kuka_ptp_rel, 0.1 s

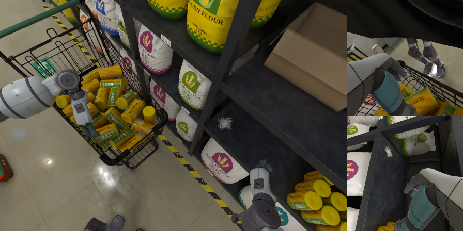R joints 88 84 -106 118 1 -46 40, 603 -543 913, 34 -63 -70, 88 47 1, 81, tips 22 7 153, 29 109 155, 6 108 154. L joints 42 52 -37 102 94 -96 -97, 502 289 849, 2 -3 -100, 65 76 -1, 83, tips 21 -6 154, 30 -109 155, 6 -109 155. Torso joints 527. Base. Camera 349 -226 1675, 42 19 -89, 44 -90 2

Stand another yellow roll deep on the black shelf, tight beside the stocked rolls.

R: GRIP(80.9)
L: PTP_REL {A1 -0.22, A2 -0.45, A3 -0.36, A4 -1.04, A5 -0.38, A6 0.14, A7 -1.35}
L: GRIP(65.8)
L: SET_thumb({thumb_x 0.1, thumb_y -3.1, thumb_z 0.0})
L: SET_index({index_x 0.0, index_y 3.2, index_z 0.0})
